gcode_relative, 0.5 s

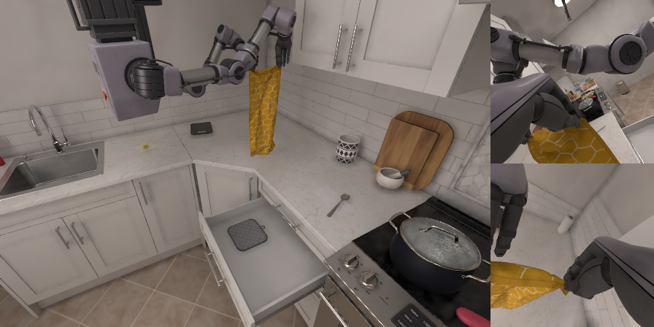R 699 -125 843, 0 0 -100, 62 78 0, 0, tips 14 39 125, 21 50 126, 5 52 125, -11 47 122, -28 48 109. L 551 -77 841, -7 -51 -85, 3 86 -52, 0, tips 14 -39 126, 20 -46 124, 5 -50 127, -11 -47 122, -28 -48 109. Base. Camera -161 -1057 1052, 48 70 -53, 82 -58 -3

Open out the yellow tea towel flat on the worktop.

T1 G91 G1 X0.0 Y-0.1 Z12.0 A0.0 B0.0 C0.0 S0.4
T2 G91 G1 X0.1 Y0.0 Z12.3
